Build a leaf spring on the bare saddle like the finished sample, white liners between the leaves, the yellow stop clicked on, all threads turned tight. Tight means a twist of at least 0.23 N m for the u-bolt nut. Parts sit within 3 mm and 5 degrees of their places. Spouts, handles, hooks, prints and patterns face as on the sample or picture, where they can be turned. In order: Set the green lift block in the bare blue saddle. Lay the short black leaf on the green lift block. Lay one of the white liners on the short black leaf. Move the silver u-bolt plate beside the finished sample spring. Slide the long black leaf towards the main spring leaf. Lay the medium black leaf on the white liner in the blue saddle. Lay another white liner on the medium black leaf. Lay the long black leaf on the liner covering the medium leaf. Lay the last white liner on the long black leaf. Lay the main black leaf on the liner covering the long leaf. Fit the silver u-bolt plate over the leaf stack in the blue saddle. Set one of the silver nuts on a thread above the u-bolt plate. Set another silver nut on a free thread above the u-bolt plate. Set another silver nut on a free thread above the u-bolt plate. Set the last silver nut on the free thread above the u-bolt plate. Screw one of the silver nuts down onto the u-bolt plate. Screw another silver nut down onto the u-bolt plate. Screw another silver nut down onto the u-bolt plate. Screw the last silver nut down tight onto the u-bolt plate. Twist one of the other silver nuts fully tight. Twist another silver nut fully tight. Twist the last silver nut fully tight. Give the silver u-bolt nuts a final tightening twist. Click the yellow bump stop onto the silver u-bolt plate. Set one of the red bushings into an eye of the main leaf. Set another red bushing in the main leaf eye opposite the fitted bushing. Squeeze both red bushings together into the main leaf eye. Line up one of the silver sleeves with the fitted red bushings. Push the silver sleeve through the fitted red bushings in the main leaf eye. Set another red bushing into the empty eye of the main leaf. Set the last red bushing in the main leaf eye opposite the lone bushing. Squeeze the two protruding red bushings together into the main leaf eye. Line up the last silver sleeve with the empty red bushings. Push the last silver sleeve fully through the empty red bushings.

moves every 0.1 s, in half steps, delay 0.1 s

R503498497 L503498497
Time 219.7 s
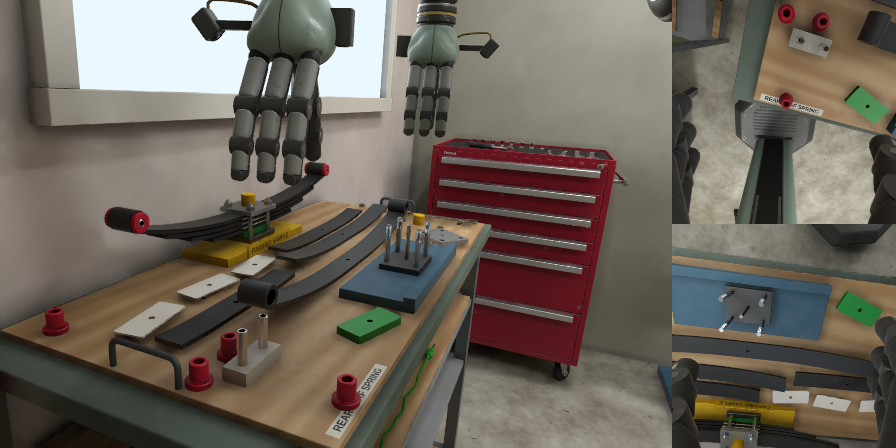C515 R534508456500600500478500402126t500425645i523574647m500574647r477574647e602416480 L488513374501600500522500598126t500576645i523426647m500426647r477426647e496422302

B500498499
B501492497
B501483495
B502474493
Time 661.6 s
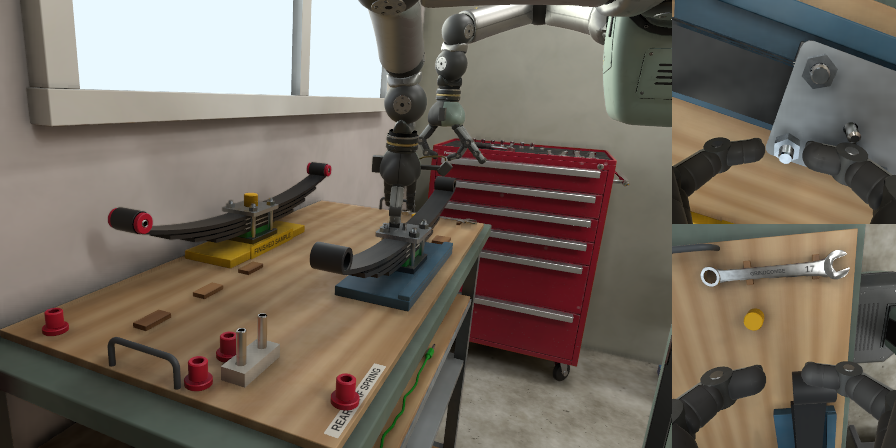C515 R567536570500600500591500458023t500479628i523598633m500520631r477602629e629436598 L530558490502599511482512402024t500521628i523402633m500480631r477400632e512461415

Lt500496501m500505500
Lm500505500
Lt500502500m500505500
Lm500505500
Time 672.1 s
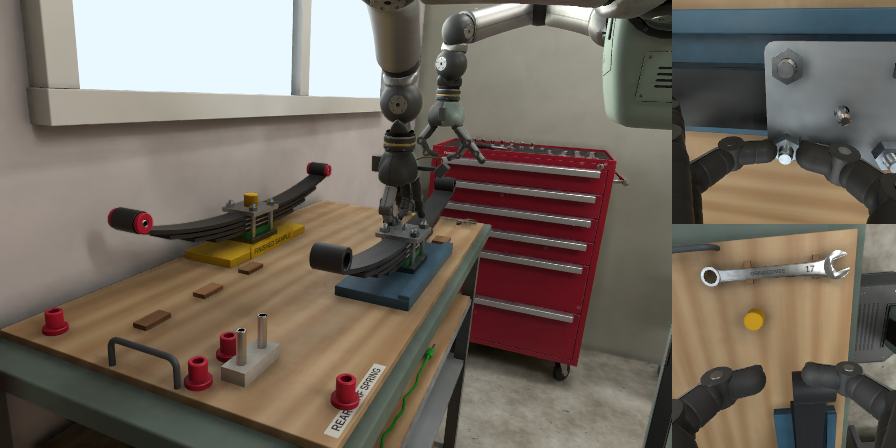C515 R567536570500600500591500458023t500479628i523598633m500520631r477602629e629437598 L531558490507599510446512417012t500517629i523417644m500488631r477412641e512460416

L502502499500524500500r500504502
Lm500532473r500504502
Lr500505503
hold
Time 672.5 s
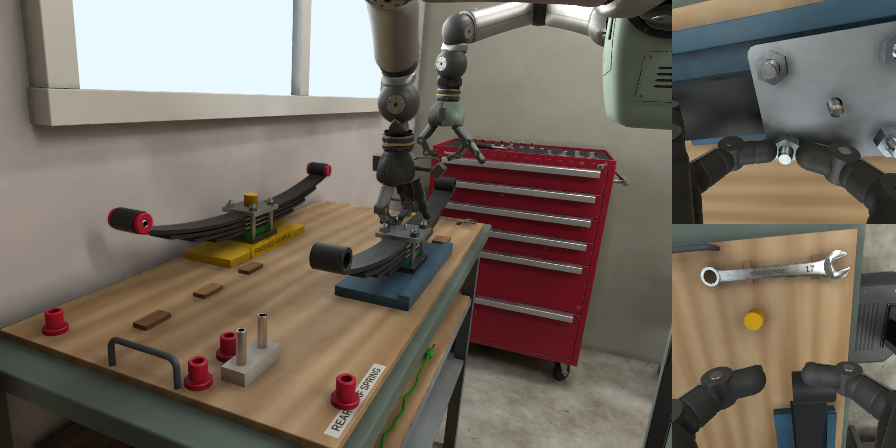C515 R567536570500600500591500458023t500479628i523598633m500520631r477602629e629437598 L531558490508599509439512422012t500517629i523417644m500488631r477417643e512459417

L502502499502506499500
L502502499502516499500
L502502499500528500500
L504502498500534500500e500488513
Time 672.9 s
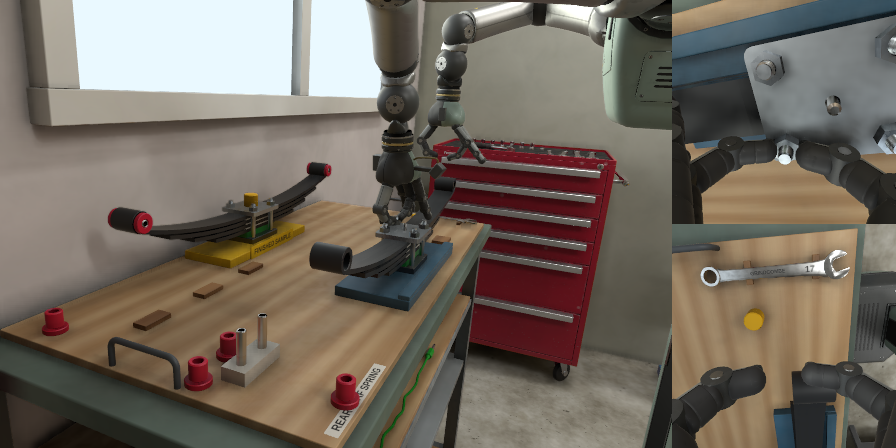C515 R567536570500600500591500458023t500479628i523598633m500520631r477602629e629437598 L531558490509599508432512428012t500517629i523417644m500488631r477419644e512459417

L502502499500532500500
L502502499502522499500
hold
hold
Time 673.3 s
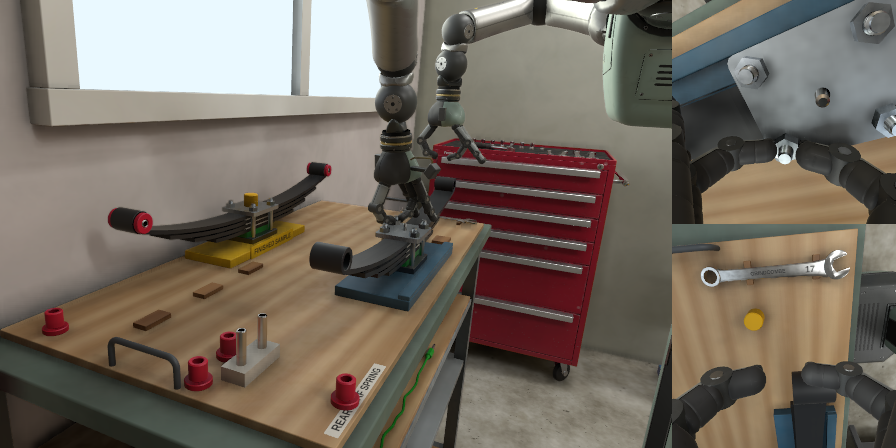C515 R567536570500600500591500458023t500479628i523598633m500520631r477602629e629437598 L531558490510599507423513438012t500517629i523417644m500487631r477420645e512457418

Lt500483489i500496497m500526480
Lt500494497i500498499m500510495
Lt500501500i500499500m500501500
Lm500499500
Lt500501500
Lt500501500m500499500
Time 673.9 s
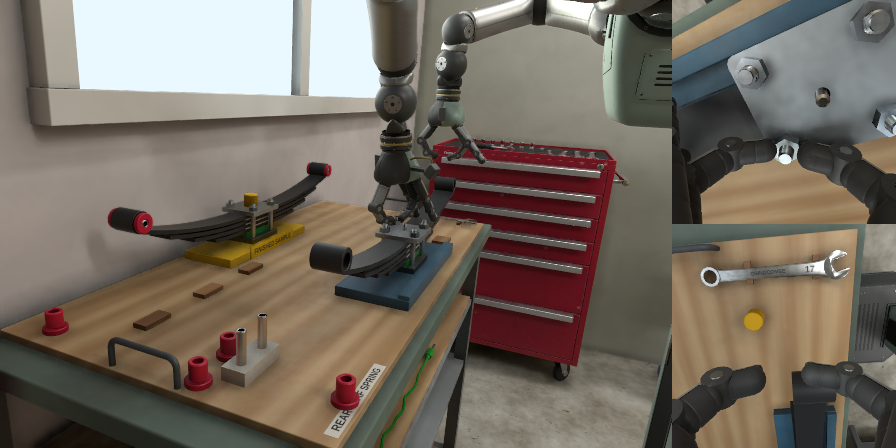C515 R567536570500600500591500458023t500479628i523598633m500520631r477602629e629437598 L531559490510599507422513438015t500518628i523416643m500486631r477420645e512457418

Lt500503500i500497498m500496500r500496498
Lt500507500i500492495m500492499r500490494
Lt500508501i500487491m500492499r500488493
Li500487491m500496499r500488492
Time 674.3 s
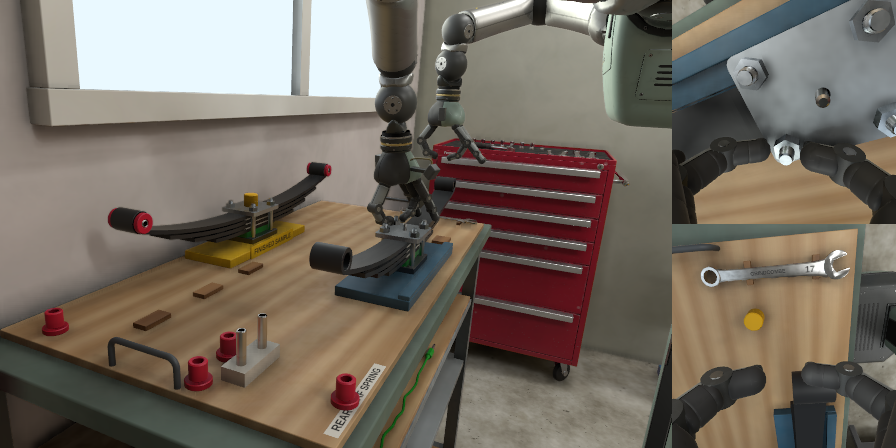C515 R567536570500600500591500458023t500479628i523598633m500520631r477602629e629437598 L531559490510599508422513439024t500522628i523409639m500480631r477411640e512457418

L501496497i500491493m500499500r500490493
L502472495501502502500t500504502i500493494
L505448487501508502500
L511458457497530503500t500498500i500497497r500496496
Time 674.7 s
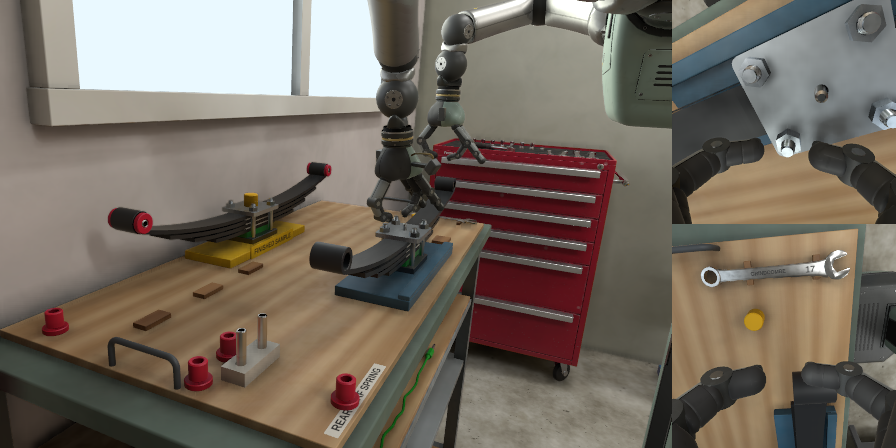C515 R566536570500600500591500458023t500479628i523598633m500520631r477602629e629437598 L531553489510599507420512441030t500527629i523400632m500479630r477402634e512454416

L519484427496552506500t500496500r500496496
L523504417497560508500i500497497
L521510422496556506500t500497500r500498498e500486462
L515508442495542504500
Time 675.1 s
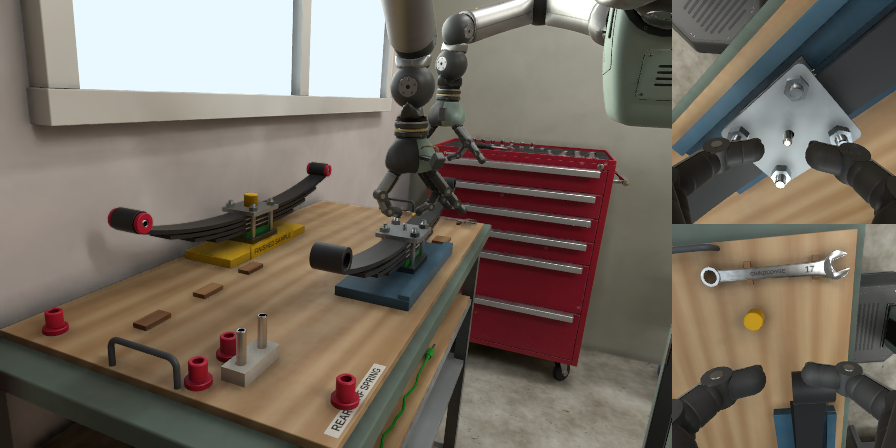C515 R567536570500600500591500458023t500479628i523598633m500520631r477602629e629437598 L535552473506600502403506478027t500523629i523400632m500479630r477403634e512450408

L509504467497524503500
L506502484499512503500
hold
hold
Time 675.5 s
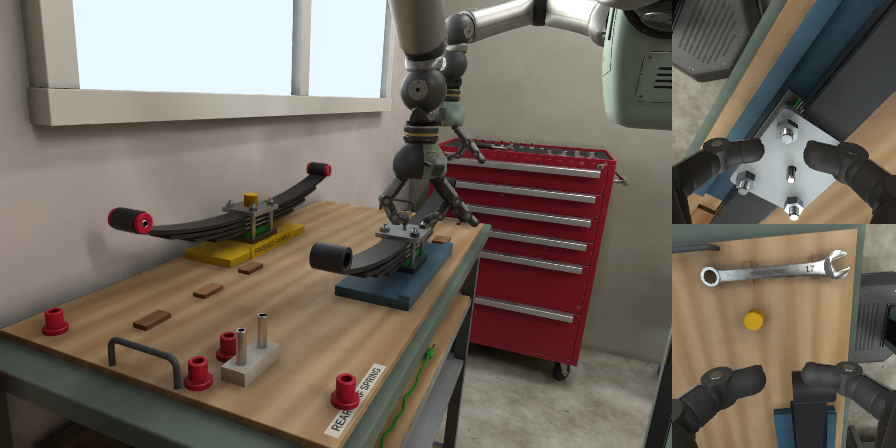C515 R567536570500600500591500458023t500479628i523598633m500520631r477602629e629437598 L536553468504600500401504490026t500522629i523400632m500479630r477404635e512449406

hold
L503514497500496500500
L503528497
L501526497500496500500
L501518497
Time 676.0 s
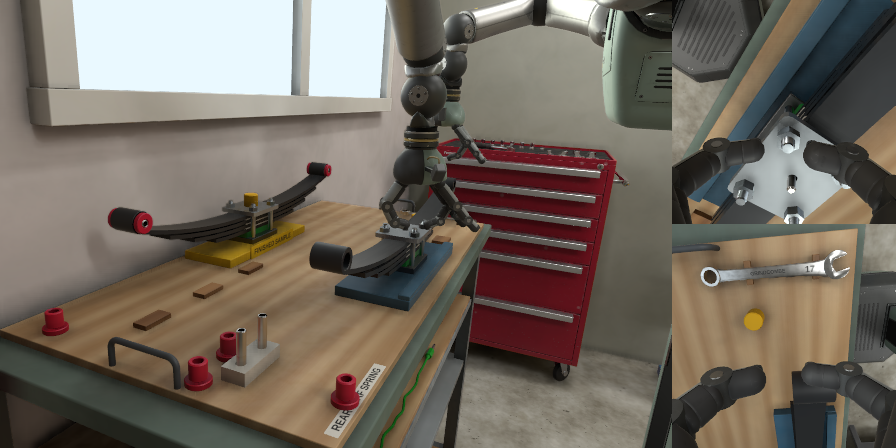C515 R567536570500600500591500458023t500479628i523598633m500520631r477602629e629437598 L537557468504600500401504488026t500522629i523400632m500479630r477404635e512452406

hold
hold
L502500499i500497497m500502500r500493494
Lt500496500m500505500
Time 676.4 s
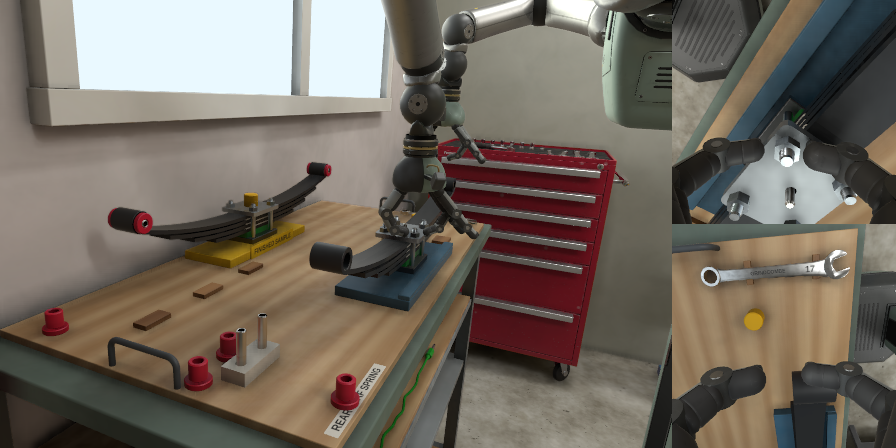C515 R567536570500600500591500458023t500479628i523598633m500520631r477602629e629437598 L537559468504600500401504487025t500522629i523400632m500479630r477404635e512453406

hold
Lt500496500m500505500
Lt500497500m500505500
Lt500502500m500505500
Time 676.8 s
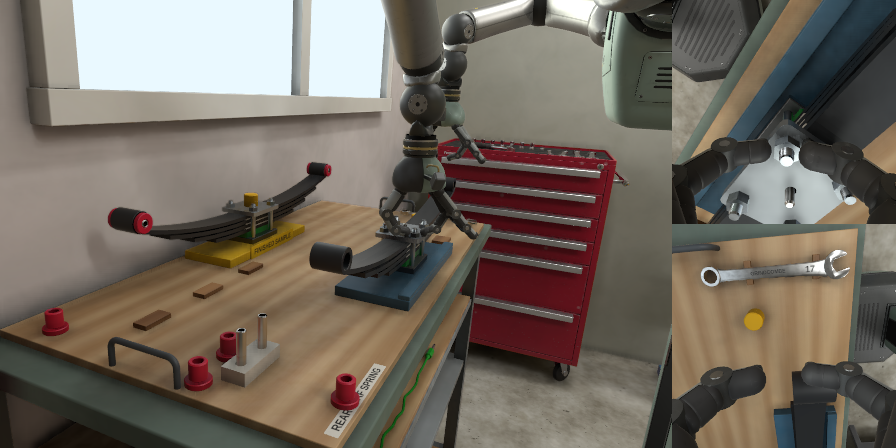C515 R567536570500600500591500458023t500479628i523598633m500520631r477602629e629437598 L536559468504600500401504487016t500519629i523401632m500485631r477400631e512453406

Lm500505500
Lt500497498i500497497m500506497
Lt500488494i500499499m500517489r500501501
Lt500480488i500502502m500526478r500504503
L499498498502504499500t500479487i500505504m500528476r500507505
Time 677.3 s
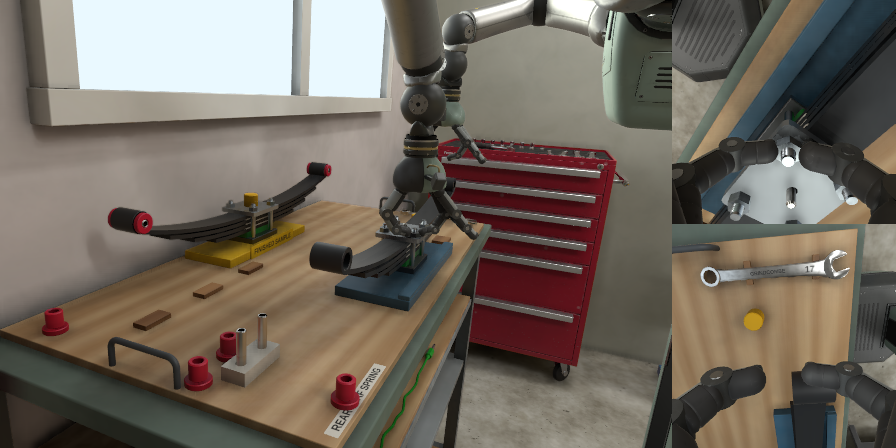C515 R567536570500600500591500458023t500479628i523598633m500520631r477602629e629437598 L537559468504600500401504487012t500518628i523402633m500489630r477400632e512453407

L501498497502516499500t500478486i500506504m500530475r500507505
L501498497500530500500i500506504r500507505
L502500499498536501500i500506504m500531474r500507504
L502500499500536500500i500507504r500507504
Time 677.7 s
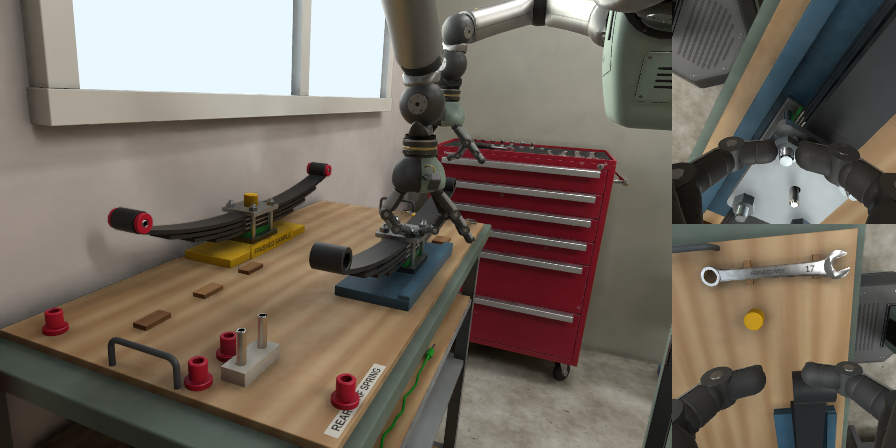C515 R567536570500600500591500458023t500479628i523598633m500520631r477602629e629437598 L536559468504600500400504503011t500516628i523409638m500488630r477409638e512452407

L504500498500536500500i500507504r500507504e499490507
L504500498500536500500r500507504
L504500498499538498500i500505503m500531473r500507504
L504500498499534498500
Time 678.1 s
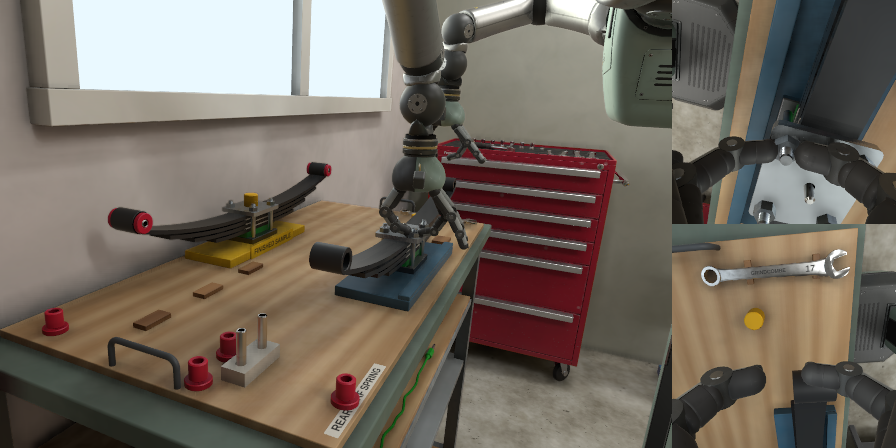C515 R566536570500600500591500458023t500479628i523598633m500520631r477602629e629437598 L536559468504600499404504529011t500517629i523416642m500488631r477417643e512451409

L504500498500522500500i500504502r500504502
hold
hold
L504500498500516500500
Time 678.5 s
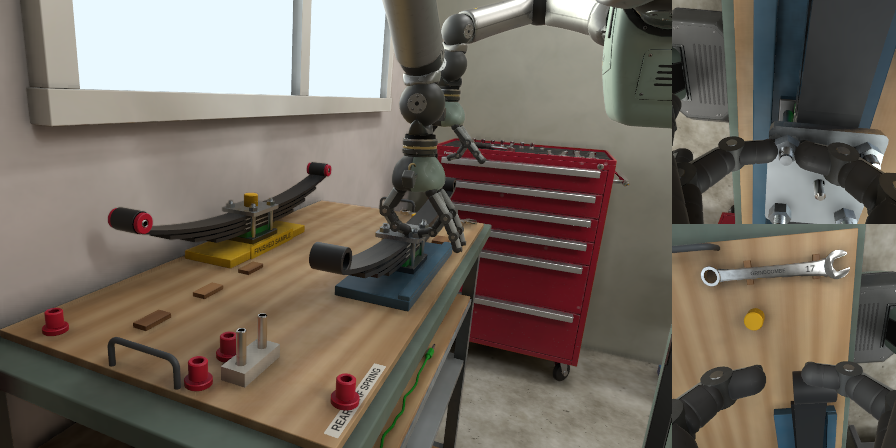C515 R567536570500600500591500458023t500479628i523598633m500520631r477602629e629437598 L536559468504600498409504541011t500517629i523420645m500488631r477422645e512450409

L504500498499530498500
L504500498499534498500
L504500498500534500500i500501500
L504500498500534500500e501490513
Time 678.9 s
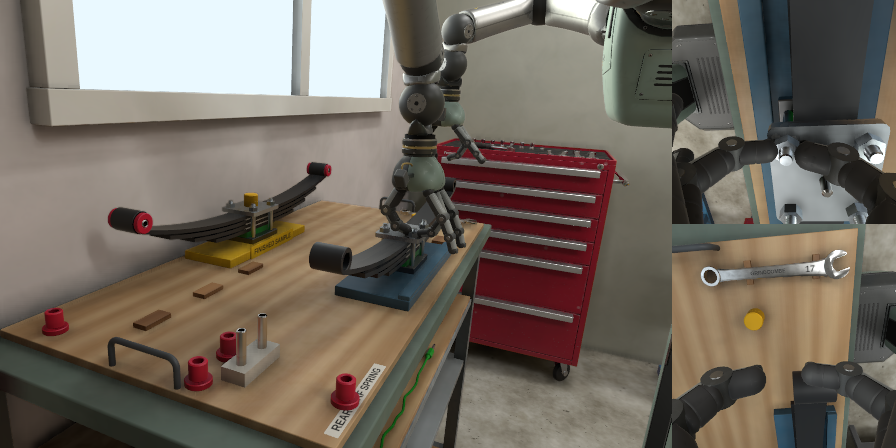C515 R566536570500600500591500458023t500479628i523598633m500520631r477602629e629437598 L536559468504600497419505559011t500517629i523421645m500488631r477422645e512449410

L504500498500532500500
L504500498500520500500
hold
hold
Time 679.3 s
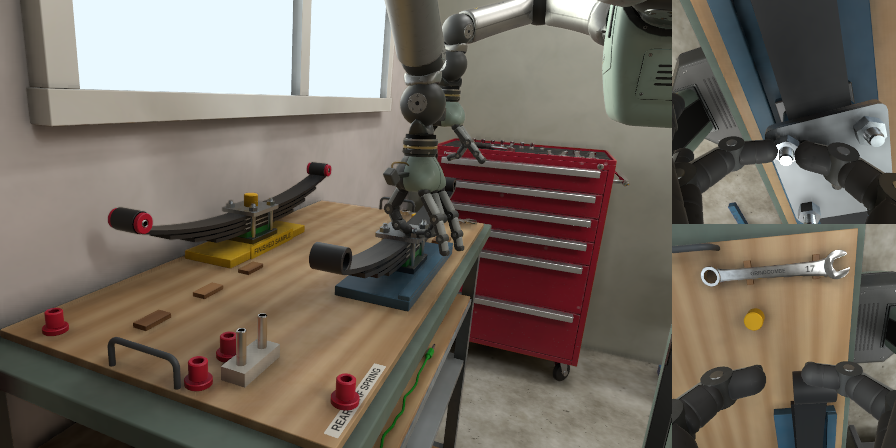C515 R567536570500600500591500458023t500479628i523598633m500520631r477602629e629437598 L536559468503600497431504572011t500517629i523422645m500488631r477422645e512448411

L504500498500510500500
L504500498500520500500
L504500498499522498500
L504500498499522498500
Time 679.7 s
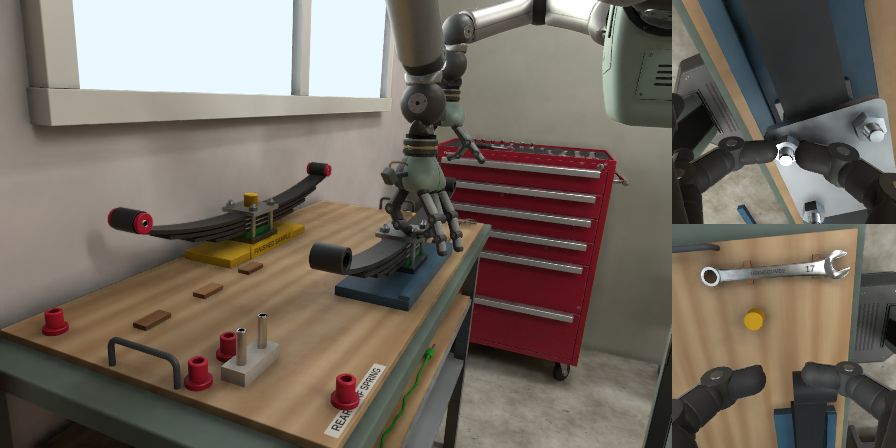C515 R567536570500600500591500458023t500479628i523598633m500520631r477602629e629437598 L536559468503600497437504578011t500517629i523422645m500488631r477422645e512448412

L504500498500514500500
hold
hold
Lt500489493m500519488
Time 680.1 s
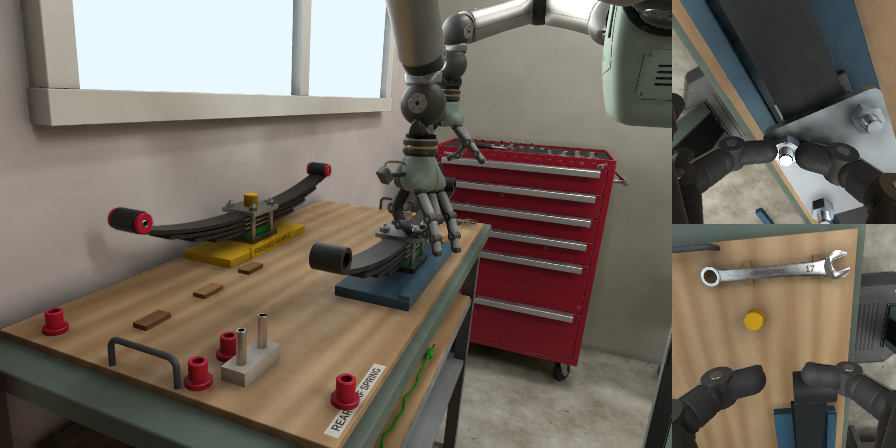C515 R567536570500600500591500458023t500479628i523598633m500520631r477602629e629437598 L536559468503600496444504582011t500517629i523422645m500488631r477422645e512447412

Lt500499500m500501500
Lt500501500m500500501
Lm500499500
Lt500501500
Lt500501499m500499499
Lt500505499i500498499m500495499r500498499
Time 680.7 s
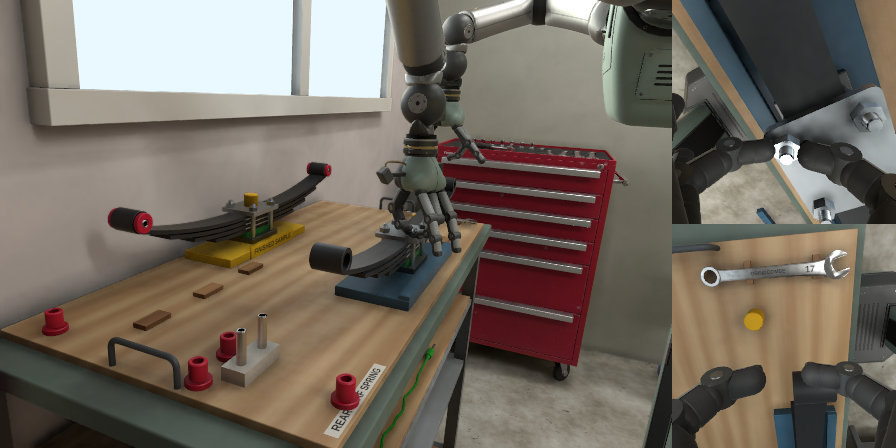C515 R567536570500600500591500458023t500479628i523598633m500520631r477602629e629437598 L536559468503600496444505583015t500519629i523422645m500486631r477422645e512447412

Lt500507500i500488493m500491499r500487493
Li500484491m500493500r500484490
Lt500502500i500484490m500497500r500483489
Lt500501501i500487491r500487491
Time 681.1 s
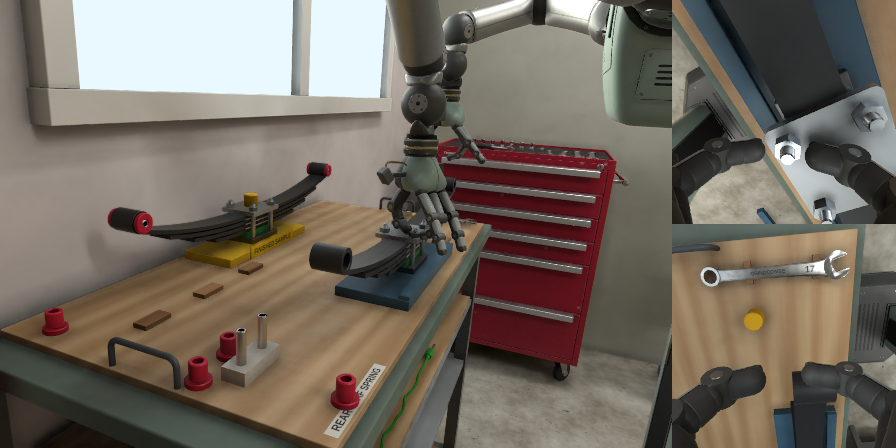C515 R567536570500600500591500458023t500479628i523598633m500520631r477602629e629437598 L536559468503600496444505583028t500524628i523407637m500479630r477407637e512447412

Lt500500501i500491493r500491493
L502498499500484500500t500499501i500494495r500495496
L502498499500454500500
L501500497500434500500
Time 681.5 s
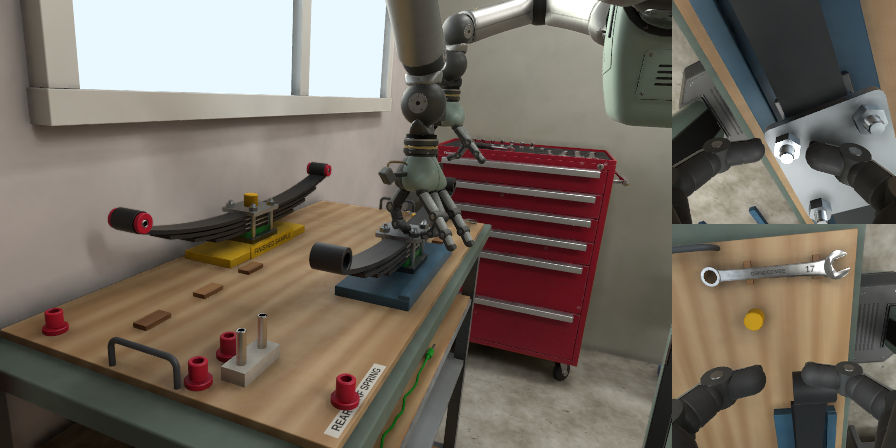C515 R567536570500600500591500458023t500479628i523598633m500520631r477602629e629437598 L536559468503600497431505573027t500524629i523398630m500479630r477398630e512448411

L501500497500428500500i500499499e499512487
L501500497500428500500
L499500498501426502500
L499500498500426500500r500500499
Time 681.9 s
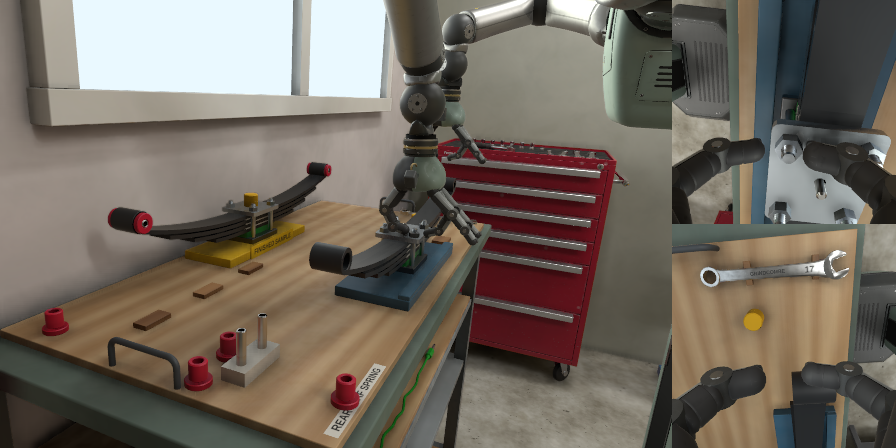C515 R567536570500600500591500458023t500479628i523598633m500520631r477602629e629437598 L537559468504600499403504525026t500522629i523398629m500479630r477398630e512451408

L501500497500428500500e499512487
L501500497500444500500r500499499
L504500498500472500500
Lr500497498
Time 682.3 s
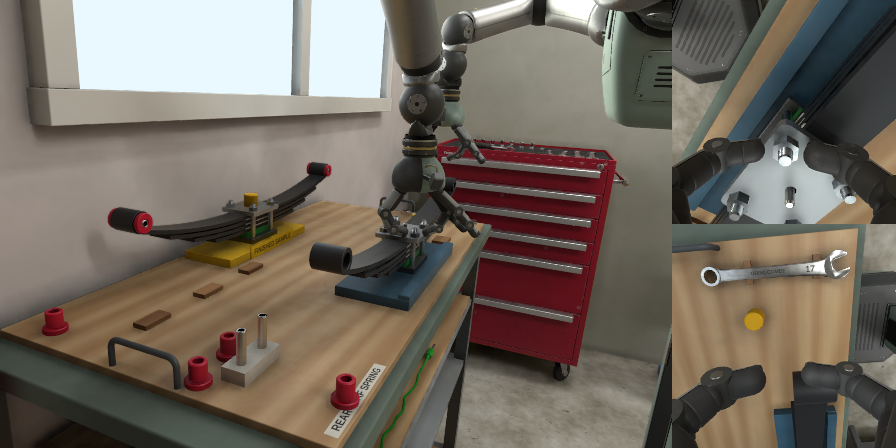C515 R567536570500600500591500458023t500479628i523598633m500520631r477602629e629437598 L536559468505600500401504486026t500523629i523398629m500479630r477400632e512453406

Lr500497497
L501500497r500498498
L501500497502504499500
L501500497502508499500
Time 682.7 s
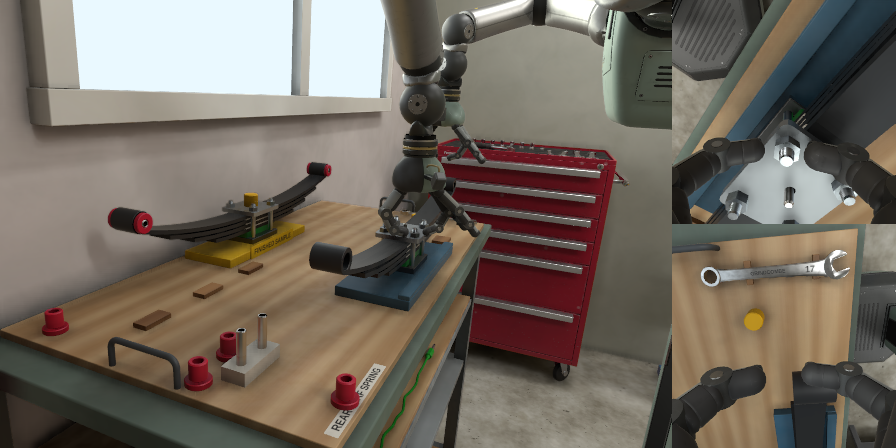C515 R567536570500600500591500458023t500479628i523598633m500520631r477602629e629437598 L537559468505600500401505487026t500523629i523398629m500479630r477398629e512453406

L502500499500508500500
hold
hold
Lt500499500m500502500
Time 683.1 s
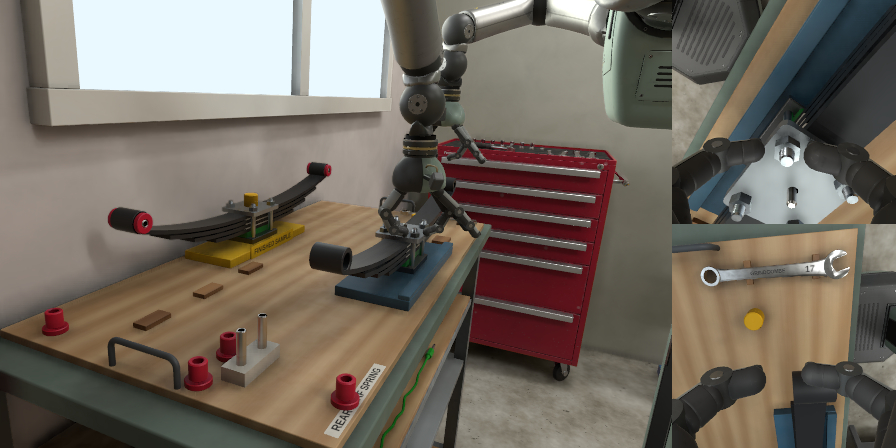C515 R567536570500600500591500458023t500479628i523598633m500520631r477602629e629437598 L537559468505600500401505490026t500523629i523398629m500479630r477397629e512453406

Lt500495500m500505500
hold
Lm500505500
Lt500497500m500505500
Lt500502500m500505500
